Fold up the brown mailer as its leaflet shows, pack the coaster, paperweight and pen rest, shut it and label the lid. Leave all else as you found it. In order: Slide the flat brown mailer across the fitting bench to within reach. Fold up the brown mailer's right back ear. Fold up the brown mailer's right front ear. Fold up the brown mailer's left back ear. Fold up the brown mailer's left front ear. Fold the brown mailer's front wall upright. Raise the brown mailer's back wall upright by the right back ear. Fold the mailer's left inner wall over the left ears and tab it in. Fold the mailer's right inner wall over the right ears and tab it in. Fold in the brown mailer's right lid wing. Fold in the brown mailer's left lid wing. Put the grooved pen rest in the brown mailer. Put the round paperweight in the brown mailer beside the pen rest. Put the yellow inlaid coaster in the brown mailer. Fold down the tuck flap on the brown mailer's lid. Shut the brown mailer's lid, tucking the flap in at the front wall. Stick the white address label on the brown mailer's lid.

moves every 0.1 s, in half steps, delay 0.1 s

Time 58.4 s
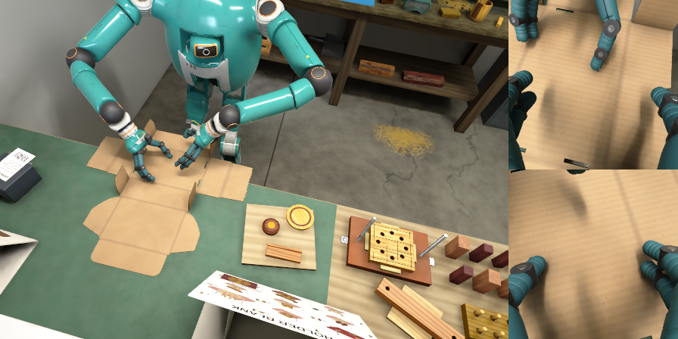C553 R434733428556578472459496409099t500441646i512557647m488558647e357686506 L455725440433574502504500600120t500569645i512432646m488432646e562661464

hold
hold
R498530503 L503496515483502506500
R497526498 L506490536463504511500
R496524495t500498500 L509488545458508512500e547512527
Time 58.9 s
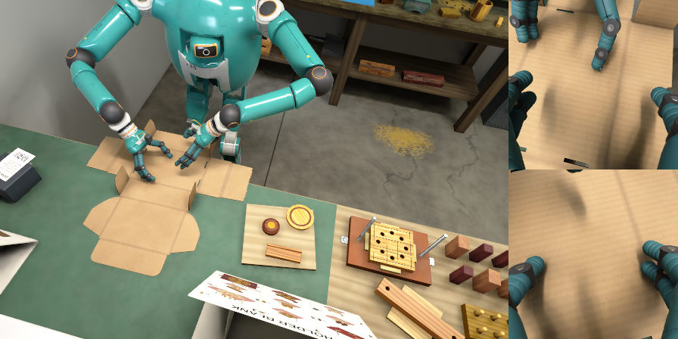C553 R434733428556578472460496409101t500439645i512557647m488558646e358686506 L455724442432573498504506600120t500569645i512432646m488432646e563661465

R496524495 L507490544459508515500e548552537
R497522494t500501500 L507494544457508514500e547582551
R495522492t500502500 L508498546449506507500e537608564
R496522491 L507502548441500502500e524628577
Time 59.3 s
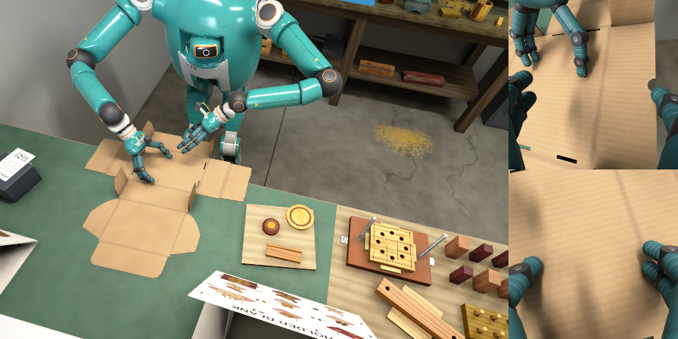C553 R433733427556578472460496408104t500437645i512557647m488559646e358686505 L457722452424563480507538592120t500569645i512432646m488432646e574670473

R495522492t500502500m500499501 L506518545440496499500e511628583
R496522495t500503500 L506534541441496498500e501614584
R497522498 L501544531454498496500e497588572
Rm500497502 L497548517471498494500e492560553
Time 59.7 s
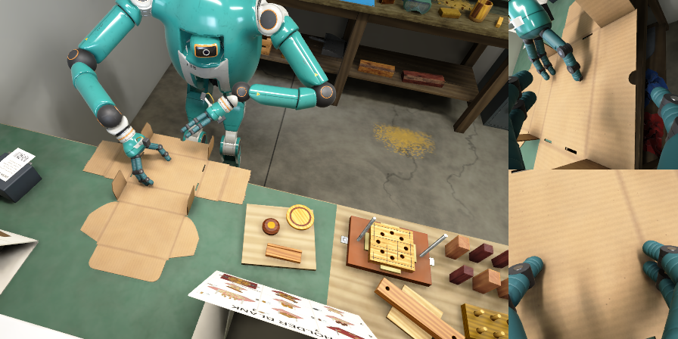C553 R433733424556578473460497408103t500439645i512557647m488561646e360686503 L458725462425548455508574567120t500569645i512432646m488432646e577696490

R497522501t500503501 L498536503486498496500
Rm500496501
hold
Ri500499500m500499501
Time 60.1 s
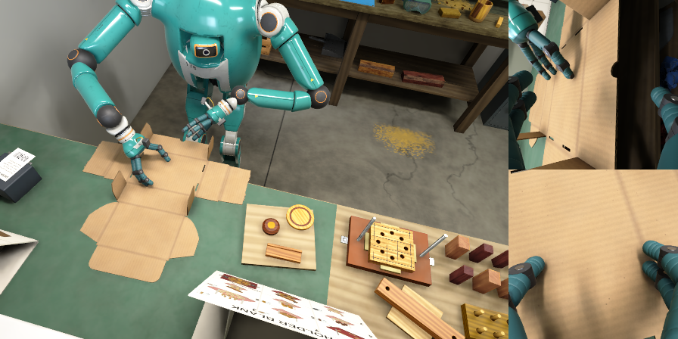C553 R433733424556578473460496408101t500440645i512557647m488560647e360686503 L458731464426543448509582556120t500569645i512432646m488432646e576705498

Rt500506501i500496500m500496501
R500528504t500509501i500494500m500494501 L495502485
R500534504t500507501i500496501m500495501 L490502466
R498536503t500505501i500499501m500495501 L485502447500498500500
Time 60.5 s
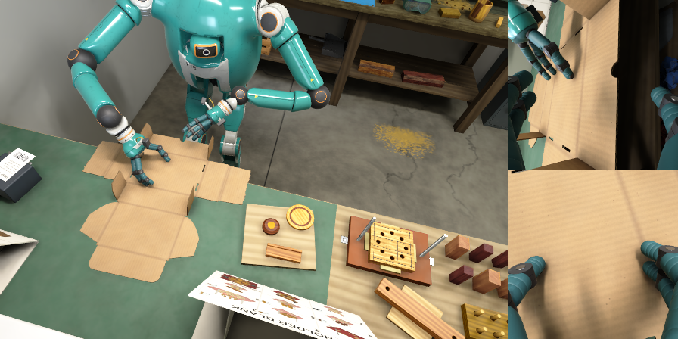C553 R433733424556578473460497408099t500441645i512554647m488561646e360686503 L457731463426544448509582556120t500569645i512432646m488432646e575704497

R498536503t500503501i500502500m500496501 L483500434
Rt500502501m500497501 L486488436519502500500
Ri500503499m500498501 L492470447541506501500
Rt500501500m500498501 L498464452551504500500
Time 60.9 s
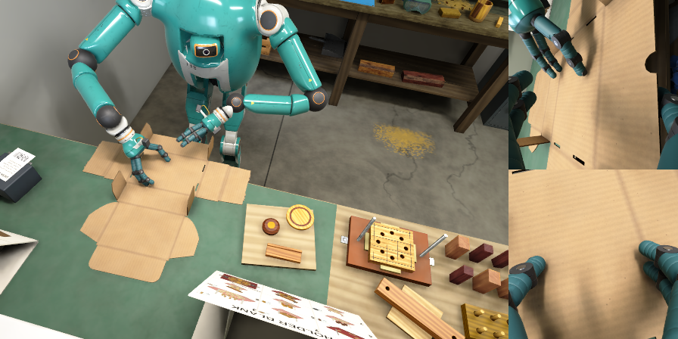C553 R433733424557578473460497408099t500441646i512554647m488561646e360686503 L454730451426546451509579561121t500570645i512432646m488432646e572700488

Rt500499500i500502500m500497501 L498472452554500499500t500496501
L496480456554498499500t500494502e482390436
Ri500501500m500496501 L499490455553494496500t500493502e475398444
Rt500497500 L499498451554490495500t500493503e468426456
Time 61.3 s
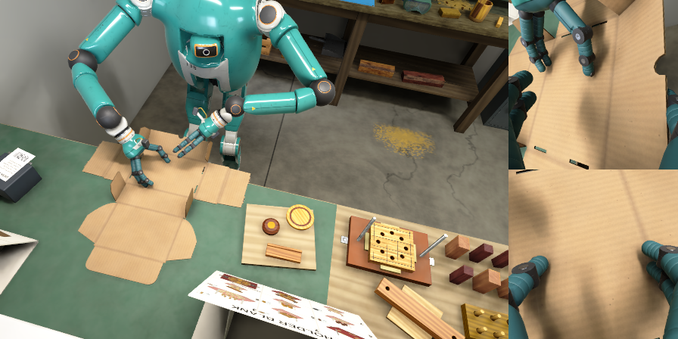C553 R433734424557578473459498409099t500444646i512557647m488564645e360686503 L454725444426561473509549587124t500573644i512432646m488432646e570677473

L500506449554488490500t500492503e465474472
Rt500497500 L498508452548490489500t500492503e462510482
Rt500498500i500499500m500494502 L497514461541494489500t500491503e461518484
L498514476525498494500t500491503
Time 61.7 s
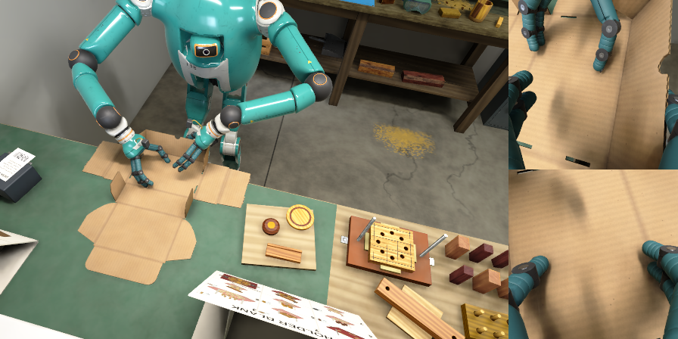C553 R433734424557578473459498409099t500445646i512557647m488564645e360686503 L454725435431572494503511599123t500572645i512432646m488432646e563669466

hold
hold
hold
Lt500496501
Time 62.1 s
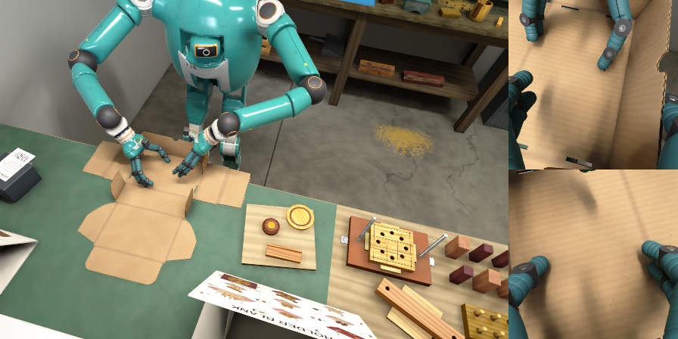C553 R433734424557578473459498409099t500445646i512556647m488564645e360686503 L454726433433574501502500600118t500567646i512432646m488432646e559670464

L501506494501502498500t500497501
L495506488504506493500t500498501
L490506482508512491500
L486508480514520488500t500499500
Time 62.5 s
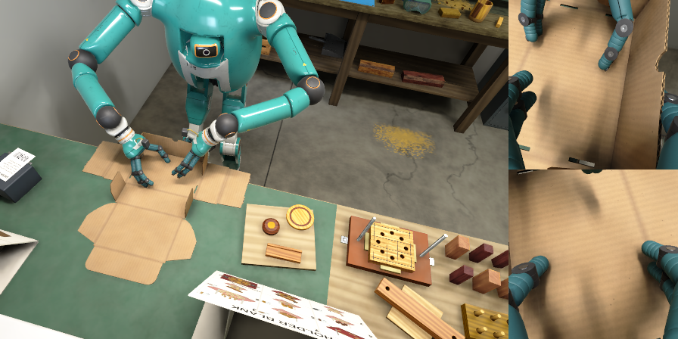C553 R433734424557578473459498409099t500445646i512556647m488565645e360686503 L453726432435576505505498600118t500567646i512432646m488432646e558670464

L484510479517522487500
L488518488523514488500t500499500
L495528497528506491500
L499534502522502494500t500499500
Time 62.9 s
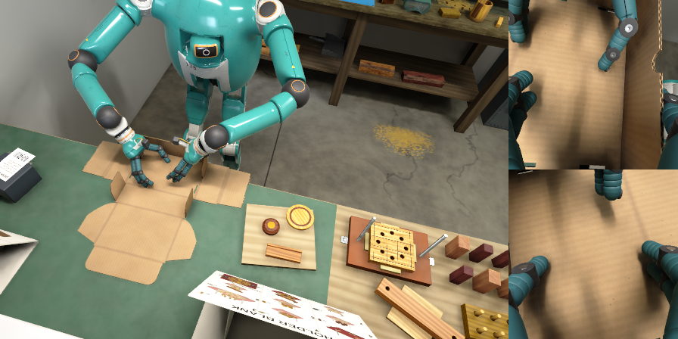C553 R433734424557578473459498409099t500444646i512556647m488564645e360686503 L451728430442578524516481597119t500568646i512432646m488432646e545671460

L500536504511500497500t500499501
L501536503504500498500
L502538504505500496500
L503538502t500495502
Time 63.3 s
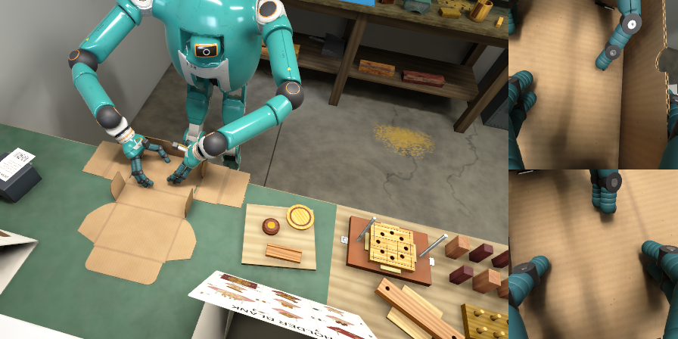C553 R433734424557578473459498409098t500445646i512556647m488565645e360686503 L450730431443577529516475596123t500572645i512432646m488432646e541674459

Rt500499500i500499500m500493502 L503538502t500494502m500500501
hold
Rm500492502 Lt500493502
R497532505m500492502 L503538502509502496500t500493503
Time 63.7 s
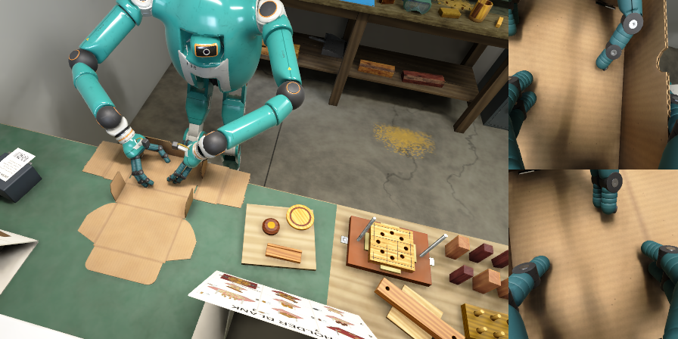C553 R433734424557578473459498409098t500446645i512556647m488566645e360686503 L450730431443577528515477596122t500571645i512432646m488432646e541674460

R494512506t500497500m500493502 L505540503
R491488504 L505542503
R486458496504502500500i500501500e486470496 Lm500500501
R484428488501506494500t500497500i500502500m500490502 Lt500493502
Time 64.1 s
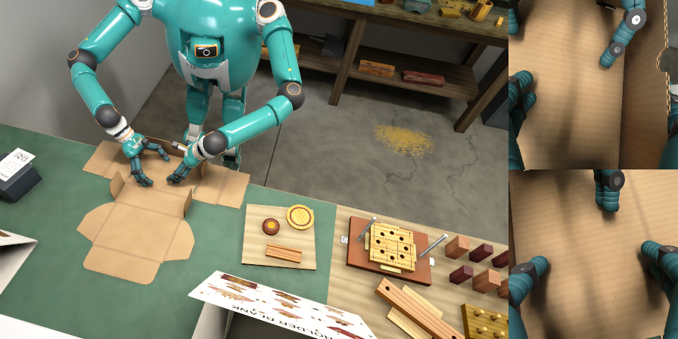C553 R432732425556579475460500408099t500444646i512556647m488565646e360686503 L450730431442577528516478596122t500570645i512432646m488431646e542674459

R478428475502510489500 Lt500493502
R478450471503512488500m500498500 Lm500501502
R487480478
R498500492
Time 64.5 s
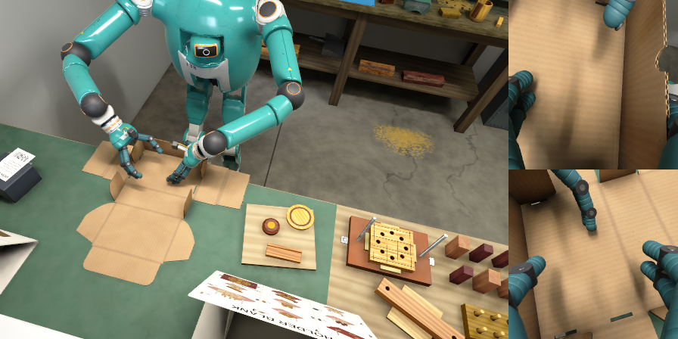C553 R428718420560575471453503412099t500441646i512557647m488558647e357680502 L450730431442577527516478596119t500568646i512432646m488431647e542674460

L509542505t500496502m500502501
hold
L500502496500500500500t500497501
Lt500497501
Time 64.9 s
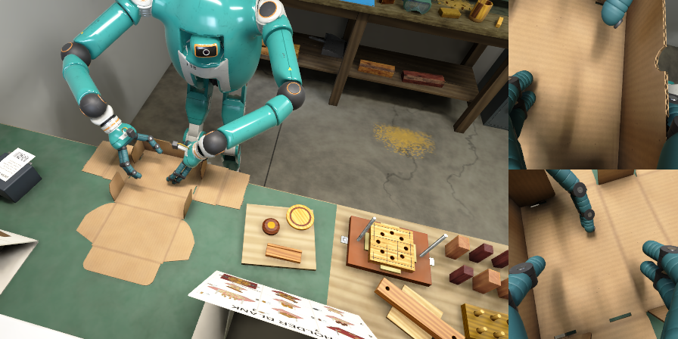C553 R428718420560575471453503412099t500441646i512557647m488558647e357679502 L450730431442577526516479596119t500568646i512432646m488431647e542674460

R499498497 L497504498
Lt500503499m500500499
Lt500504499
R502506501
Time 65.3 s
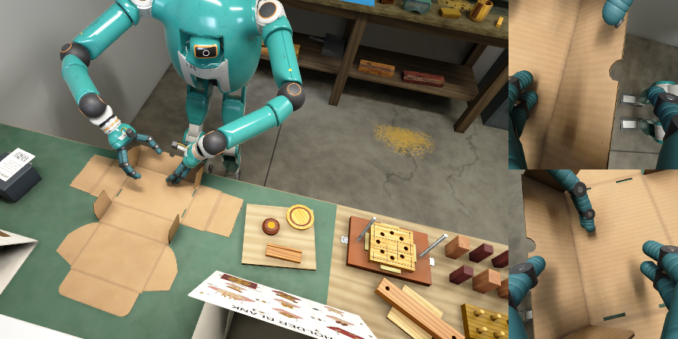C553 R428717420560575471453503412099t500441646i512557647m488558647e357679502 L450730430442577526516479596117t500566647i512432646m488433647e542674460

R501506498 L502512504505500499500t500502499
R498500496499502497500 L507530511512500495500
R490492489500506493500 L510540515513502494500
R472482472501514487500 L511542513
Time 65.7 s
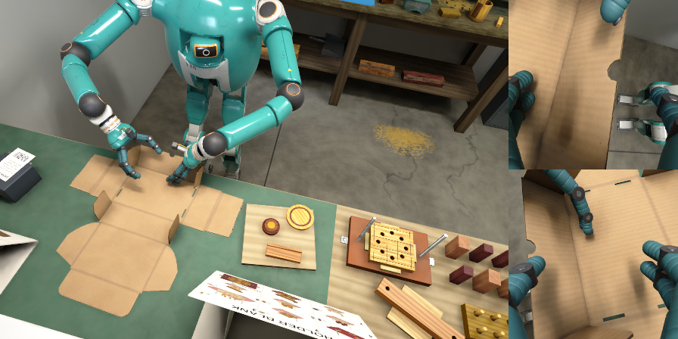C553 R427716419561574470453503412099t500441646i512557647m488558647e357679502 L450730431442576528516476596121t500569646i512432646m488430645e542674460

R456480453500518481500 L510542511
R446494445496516479500 Lm500505503
R445514444494512478500 L509540508516498493500
R446528445493512477500 Lm500506503
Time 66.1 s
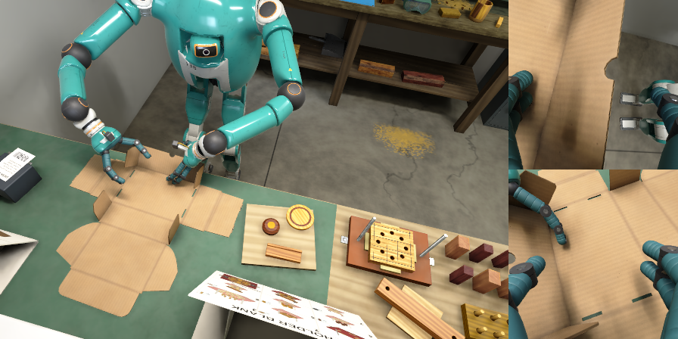C553 R418714410567564462444510418099t500441646i512557647m488558647e357681503 L450731431442577527517479596122t500569645i512432646m488429645e542674460

R458536452493510480500 Lm500507504
R479540460497502485500
R499544469499494490500 Lm500510504
R518540478500490493500m500503499 Lm500513505
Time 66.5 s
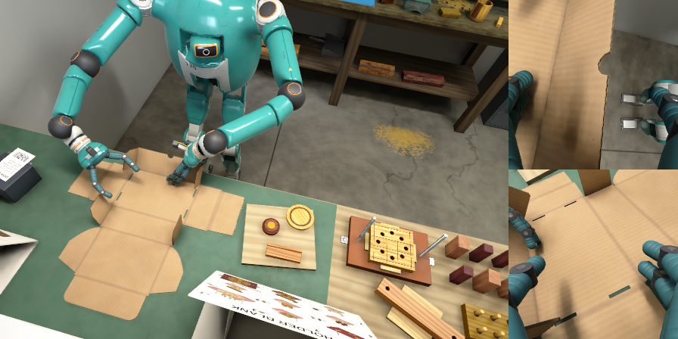C553 R411721401573553458442515420098t500441646i512557647m488555647e363686501 L450731431442577526517480597124t500569645i512432646m488424644e543674460

R524536484501492494500m500504499 Lm500516505
R522528487502494497500i500501500m500505499 Lm500518506
R515518490501494498500 Lm500519506
R506510494 Lm500520506
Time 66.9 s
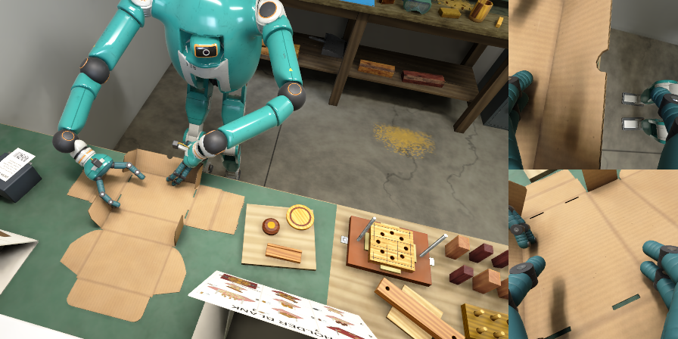C553 R416728398578550462448518417100t500441646i512558647m488558647e373687495 L450731431442577526517480597124t500569645i512432646m488424644e543674460

Lm500522506
Lm500523506
Lm500524506
Lm500525506
Lm500526506
R499502495 Lm500527506
